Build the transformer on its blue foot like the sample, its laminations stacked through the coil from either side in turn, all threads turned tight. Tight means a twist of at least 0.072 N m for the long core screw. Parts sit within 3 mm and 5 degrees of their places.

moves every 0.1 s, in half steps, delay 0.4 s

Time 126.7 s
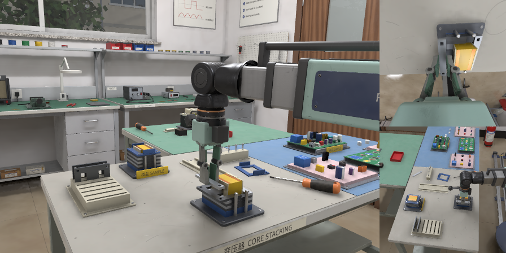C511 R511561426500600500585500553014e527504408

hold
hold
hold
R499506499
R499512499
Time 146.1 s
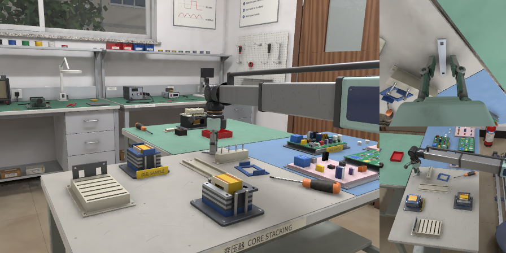C511 R524578556500600500519500598034e532520533

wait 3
R501480499
R501458496
R502430482500504500500
R505416462500510500500
R508412428500518500500
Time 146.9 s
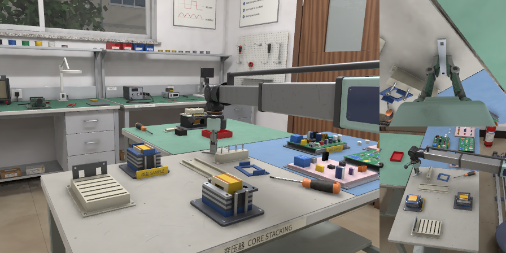C511 R524579556500600500519500598014e532520533

R513418396500526500500
R516428367500530500500
R518442349500532500500
R520454339500534500500
R521466335500534500500
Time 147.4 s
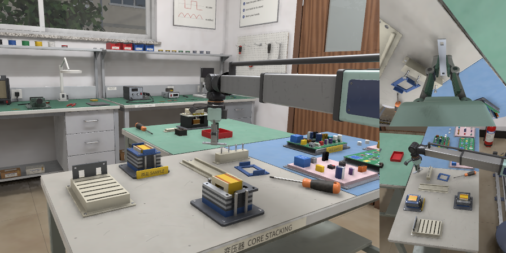C511 R524566551500600500523500597014e532510528

R520474333497532500500
R520480333497532500500
R518486332497532500500
R520492331500532500500
R520496331500530500500
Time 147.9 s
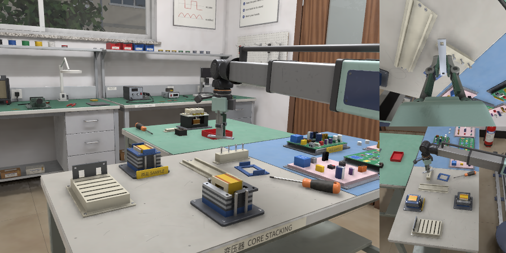C511 R527555522500600501544499590014e536499498

R520500331500532500500
R518506332500532500500
R516510332500532500500
R516516335499534501500
R514522339497534500500
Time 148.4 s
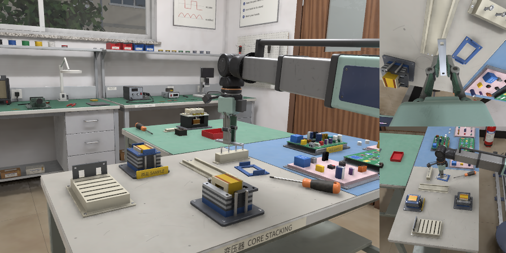C511 R531552488500600500563500578014e541497465

R509530360497530500500
R502538384499522499500
R494542422
R490540452500506500500
R490528479
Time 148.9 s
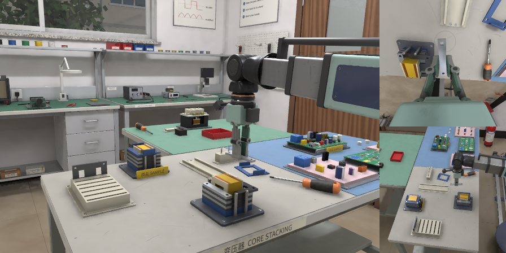C511 R534554455500600501579500561014e545499432

hold
hold
hold
hold
hold
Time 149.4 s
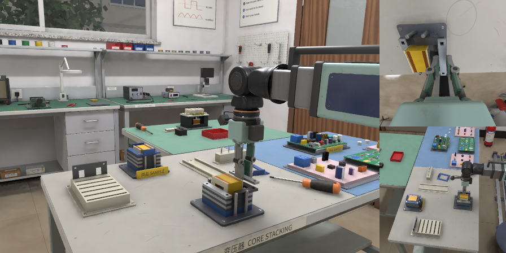C511 R533562438500600500585499553014e546506417

hold
R500506500
R500510500
R500510500
R500506500
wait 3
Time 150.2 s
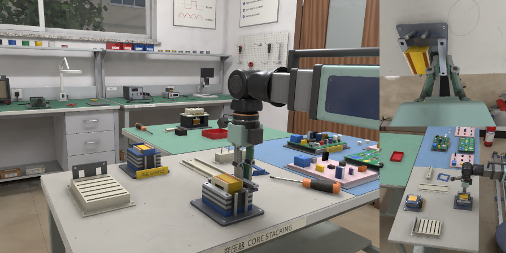C511 R532563438500600500585500553014e546507417

R500500500500500500510
R500500500500500500505
hold
hold
hold
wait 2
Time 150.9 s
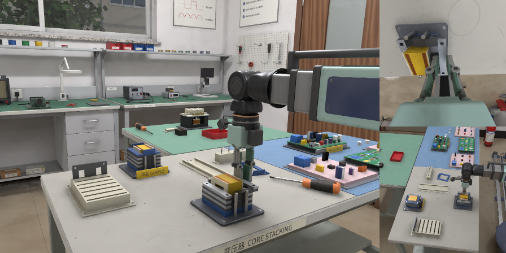C511 R533564438500600500585500553023e546507417

hold
R500488500
R503478503
R515476510499500501500
R529484519497500503500
R541494525497500506500
R543504528497500506500
R534524520
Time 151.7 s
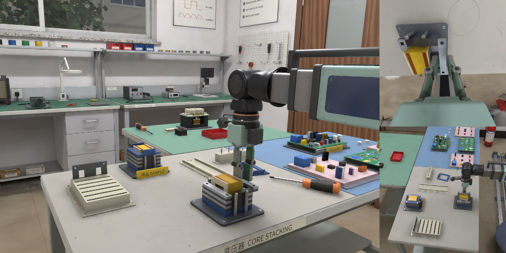C511 R533563438500600500585500553020e546506417

R520540512499500501500
R499538499
R486524491
R478508485
R475502483
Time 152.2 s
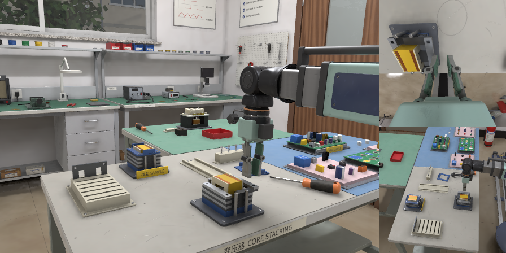C511 R539562443497600499585503553020e552505421

R478500485
R483500488
R489500494
R494500497
hold
